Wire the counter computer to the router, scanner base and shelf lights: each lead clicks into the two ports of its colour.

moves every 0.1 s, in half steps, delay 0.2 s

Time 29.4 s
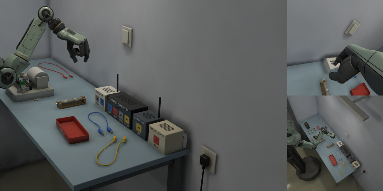C521 R425632704513599508597489481017t520531649i520581650m508552589r487548580e344642661

R512500479500504500500 B500500509
R510500481500504500500 B500500508
R509500482500504500500 B500500508
R509500484500504500500 B500500507
R508500487 B500500506
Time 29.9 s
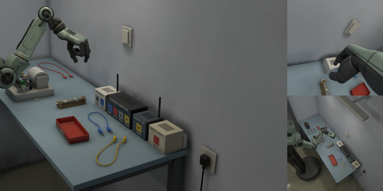C521 R425632703513599508597489480017t520531649i520581650m508552589r487548580e344642661

R508500487499502498500 B500500505
R506500487499504498500 B500500504
R505500490
R504500492 B500500501
R504500494
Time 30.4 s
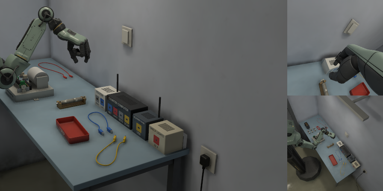C521 R425632702514599508597488479017t520531649i520581650m508552589r487548580e344642661

R503498497500502500500
R501498497
R499500498
hold
hold
R502500499
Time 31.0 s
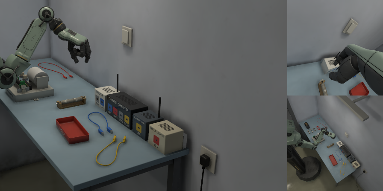C521 R426632701514599508597488478017t520531649i520581650m508552589r487548580e344642660

R507502495503506501500
R512502492505514502500
R519502487507520502500
R526504484509524501500
R531504479511528500500
R531506474511532502500
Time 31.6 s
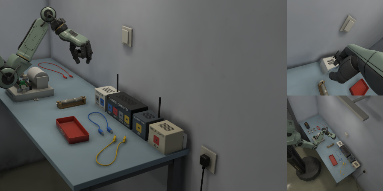C521 R429632699513599510595490469017t520531649i520581650m508552589r487548580e346642660

R532506472511534500500
R532508472512534498500
R532510470512534498500
R530512466512536498500
R530516466509536497500
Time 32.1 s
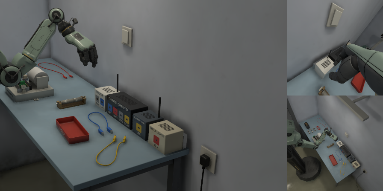C521 R438634693517597517581496441017t520531649i520581650m508552589r487548580e351640660

R530520464509534497500
R527524463509534497500
R525526462508536497500
R524526460508536497500
R523524458507536495500
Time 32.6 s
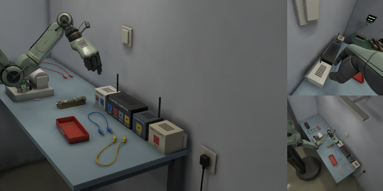C521 R447639683525595520556502417017t520531649i520581650m508552589r487548580e354639658

R523526456506536494500
R520526455506534494500
R517526453504534494500
R516526454504536494500
R515526452504536494500
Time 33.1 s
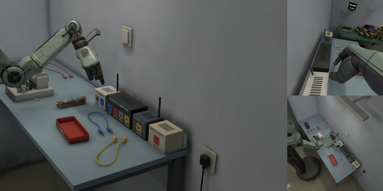C521 R453646671536592516525507404017t520531649i520581650m508552589r487548580e357638655

R514528450502536495500
R512532449502536493500
R510534450502536493500
R506536451500536494500
R505536449500536494500
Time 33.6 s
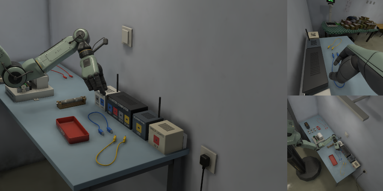C521 R458654657545589505491510401017t520531649i520581650m508552589r487548580e360637652

R503538450500536494500
R503538450497536492500
R500538453497534492500
R497534456496530495500
R497528463497524497500
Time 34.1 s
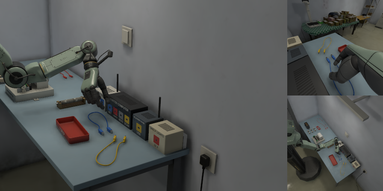C521 R460665642550586488458512410017t520531649i520581650m508552589r487548580e363636649

R498522471497520497500
R497514480497514497500
R498508488499508498500
R499504496500504500500
R500500500500502500500
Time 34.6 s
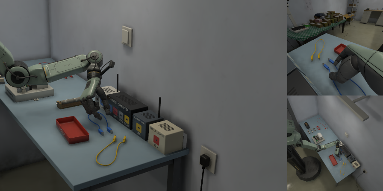C521 R459672632550583474440511421017t520531649i520581650m508552589r487548580e366635647

R500500500
hold
Rt500503500i500499500
R509506495499502504500i499500500
R519512489498506507500t501510498i501492499m500500499r500500498
R527518480499510509500t500501500i500499500m500500501r500500499
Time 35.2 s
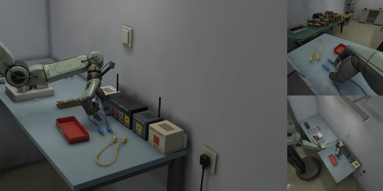C521 R459673631549583473438512422016t520532649i520581650m508552589r487548580e366635647

R529520475498510513500t500502500i500498500m500500501
R523518470499512515500t499496501i499502501r500500501
R517518471498512513500
R510520480499508509500
R504520492i500499500
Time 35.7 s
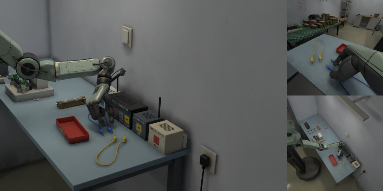C521 R465678625537587468431503428010t520536649i520579650m508552590r487548579e379624647

R499516498501500502500
R500510500
R500504500
hold
hold
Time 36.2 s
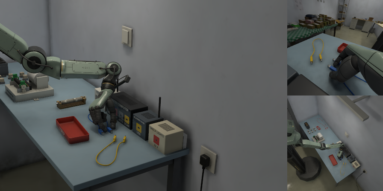C521 R466682622532588466428500431012t520534649i520579650m508552590r487548580e385618647

Rt500504500i501495500
Rt500505500i501494500
Rt500506500i501493500
Rt499506500i500494500
Rt499506500i500494500
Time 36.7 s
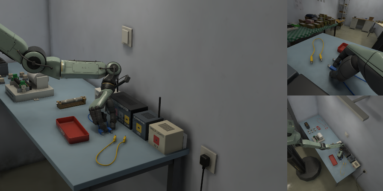C521 R466682622533588466428500430007t520537649i521574651m508552590r487548580e385618647

Rt499506500i501493500
Rt499503499i501497499
Rt499507497i501494497m500500498r500500499
R499506498t500511496i502491496m500499496r500500496
Rt500513496i501489496
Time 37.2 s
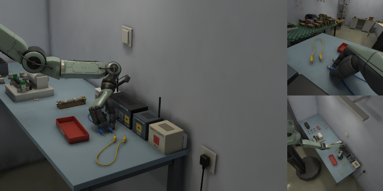C521 R466682622533588466428500430001t521540650i522568651m508552590r487548580e385618647

R497502499t500512497m500500496r500500496
Rt500511497m500500496r500500497
R499504498m500500496r500500497
Rm500500496r500501497
hold
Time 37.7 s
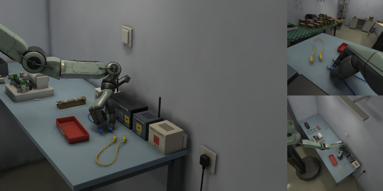C521 R466682622533588466428500430000t520541649i522568650m508552584r487548574e385618647

Rm500500496r500501497
hold
R500498500500500500500t502521493i504480492m500501498r500501498
R500496500t504535484i507466483
R500488500t506540481i508462479m500501499r500501499
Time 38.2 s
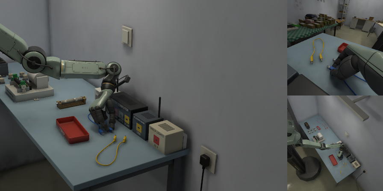C521 R466682622533588467428500430000t520542649i522568650m508552578r487550570e385618647

R500480500t506532486i505468484m500501498r500501498
R500472500499498498500t507524491i505474489m500501497r500501497
R498468501t506518494i503480492r500501498
R498472501
R500476500
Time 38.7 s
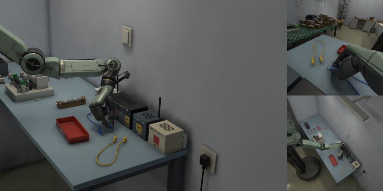C521 R466677622534588467429501430000t518544648i522568650m508554576r486552567e384619647

R499486498t506519493r500500501
R497494499
Rm500500501
hold
hold
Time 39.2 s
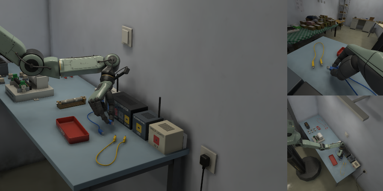C521 R466673622534588467429501430000t519543648i522568650m508554575r486552567e382621646

R501500504506496498500
R499498504511490494500
R496494506514486493500
R493490509516484492500
R489484510518480491500
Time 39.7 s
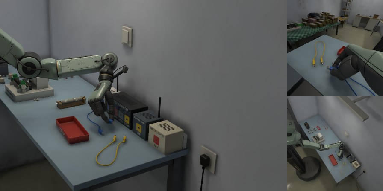C521 R466673623538589473432506427000t519543648i522568650m508554576r486552567e380624646

R483480512519476489500
R479474514521476486500
R478472514521476486500t507524491i505475489
R479472518523478488500t507528489i506471487
R481476524526478489500t508532486i507467484
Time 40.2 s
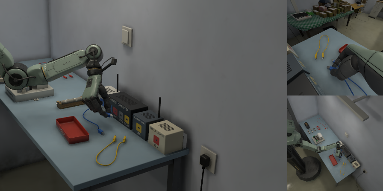C521 R462667628550587499451527417000t519543648i522568650m508554576r486552567e367635641

R482482528526478491500t507532486
R481490530527480493500
R484496531528482496500t507536483i507464481
R484504533532482499500t508540481i509461478
R486508533532484501500t508541479i509459476
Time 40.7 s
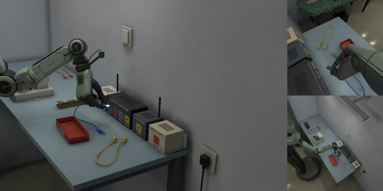C521 R457661637554578531471552419000t520543648i522567650m508554576r486552567e357642636

R487508534533484503500
R487502534533482503500t509541479
R486498533531482504500
R487494534531482504500
R487492534532482501500
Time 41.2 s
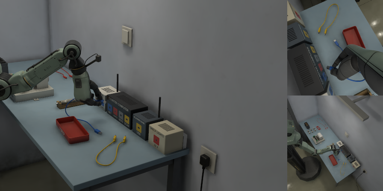C521 R453662648546565561482574435000t520544648i522567650m508554576r486552567e353644632

R488494532530482502500
R487498530529480505500
R489506527528476507500
R490516525524474508500
R492524524522474509500
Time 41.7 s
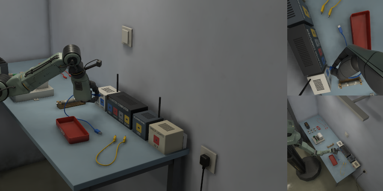C521 R448660658531545584489589456000t520544648i522567650m508554576r486552567e352644628

R491528522522474507500
R490530520523474505500
R491532516523474505500
R492534513522476503500
R496532514521480499500
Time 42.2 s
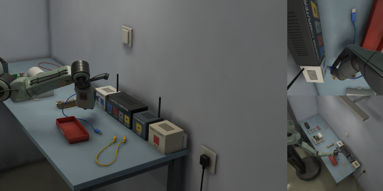C521 R444666665505526597492596475000t520544648i522567650m508554576r486552567e356642625

R503534516515486499500t508537482i508462479
R512534515508492499500t509540479i509459476
R513526512
R509518507
R505508502t509538481i509460477
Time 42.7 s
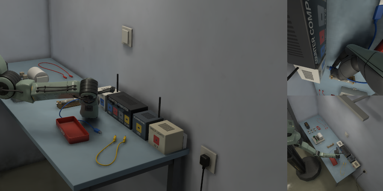C521 R445675669490511599494599489000t520544648i522568650m508554576r486552567e362639624

Rt508532486i507466483m500501499r500500499
Rt507525490i505473487m500501497r500501498
Rt506518494i504480492m500501498
Rr499500500
Ri502479491m500499501r500500501
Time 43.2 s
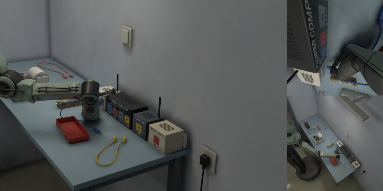C521 R446676670491511599494599488000t522543648i522568650m508555574r486553566e363638624

hold
hold
hold
hold
R501500502498498494500
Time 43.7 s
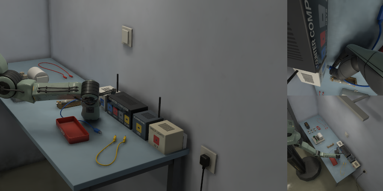C521 R446676670491512599494599488000t523542649i522567650m508554574r486553567e363638624

R503498503498496488500
R503498503498494484500t502520493i503480492m500500501r500499501
R505498502498494482500
R505500502497496484500
R503500503497496486500
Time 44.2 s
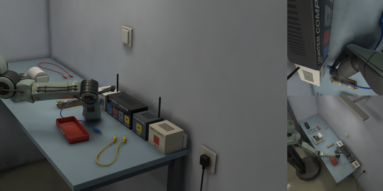C521 R446676670488514598504599486000t523542649i522567650m508554575r486552567e362639625

R501498504498496488500
R503498501499496492500
R503500501499498496500
R503500501
R505500502
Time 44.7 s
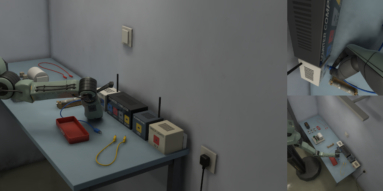C521 R447676671486517598516598485000t523542649i522567650m508554575r486552568e360640625

R506500504
R506500504
R506500504
hold
Rt503524491i505475489
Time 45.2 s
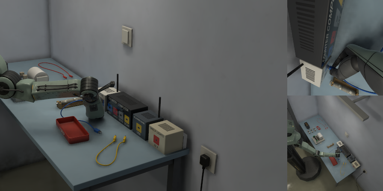C521 R448676672486518597516598484000t522542649i522567650m508554575r486552568e361639626

Rt504528489i506471487
Rt504532486i507467484
R503498503t506540480i509460477
R504498505t507546475i511455471
R506496506i511454471
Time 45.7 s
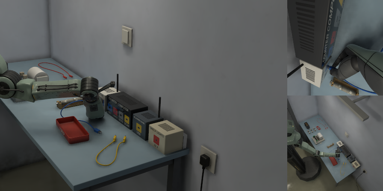C521 R449676672486518597516598484000t522543648i522567650m508554575r486552568e362639626

R509496507i511454470
R512496509t507544476i511453470
R512496509
hold
Rt509540478i512450468
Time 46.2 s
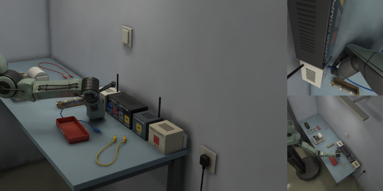C521 R449677672486518597515598484000t519547647i521570650m508554575r486552568e362639626

hold
hold
R506490511
R507488513
Rt509538479i512448468
R508490512
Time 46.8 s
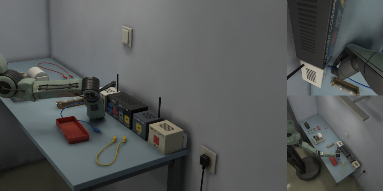C521 R449676672486518597515598484000t519548646i521572650m508554575r486552568e363638626

hold
Rt507540477i511449470
hold
hold
hold
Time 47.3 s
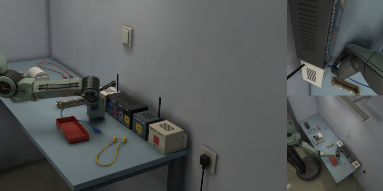C521 R449676672486518597515598484000t518550646i521573651m508554575r486552568e363638626

Rt508537479i512447469
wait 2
R506492511
hold
R508492512
hold
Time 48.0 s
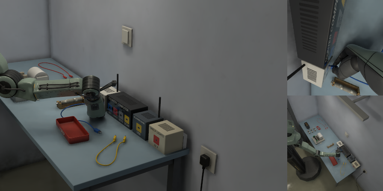C521 R450676672486518597515598484000t518552645i521575651m508554575r486552568e363638626

hold
Rt508535480i512445468
hold
R503494508t505524488i507461483
R502496506502500499500t501506498i502490498
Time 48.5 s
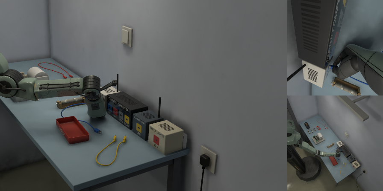C521 R450676673486519597515598484000t518552645i521575651m508554575r486552568e363638626

R501498504500500500500t499500500i500501500
R501498502
R501500502t500500499i499500499
Rt501499499i500500499
R499500498t501497500i500503500
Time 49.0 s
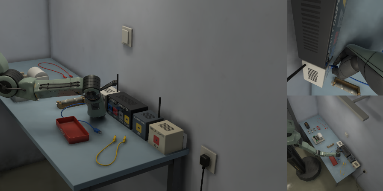C521 R450675673486519597515598483000t518551646i521578651m508554575r486552568e363638626

R502500495t501490501i500502499m500499505r500498504
R506498487t501488502i500500499r500499506
R510492480t501491502i500497499m500499509r500499506
R510488473498500501500i500496500m500500506r500499507
R506480470495498498500t500498501m500501505
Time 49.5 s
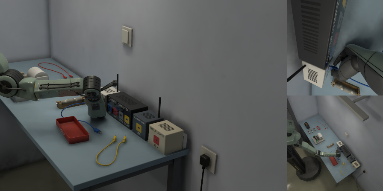C521 R451675672486518597515598484006t519541646i520580650m508553579r487550571e364638626

R503478473489498493500t500499501m500500503r500499504
R497484484481498490500m500500503r500499502
R490488495478496485500
R489486498475496483500m500500502r500500501
R489486493473498484500m500500502
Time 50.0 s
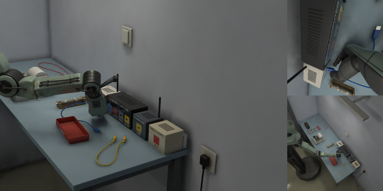C521 R452671664486527595519595475009t519536648i521576650m508553587r487549579e365637624

R488482491475498483500
R488478491477500483500
R488474489477500483500
R488474489480500486500
R490476491483502489500
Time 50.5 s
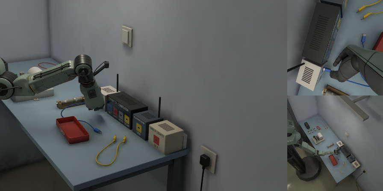C521 R449668662492552585535582454009t519536649i521576650m508553589r487549580e358641628

R491480493486502490500
R491484493490502491500
R494488494494502494500
R497494497
hold
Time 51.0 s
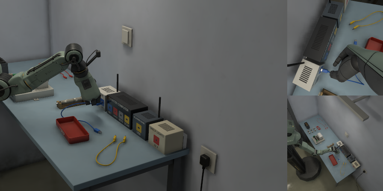C521 R447662659500565576543569441009t519536649i521576650m508553589r487549580e353644630

hold
R500498500
R500486500e498488501
R500470500e498470501
R500458500e500460500
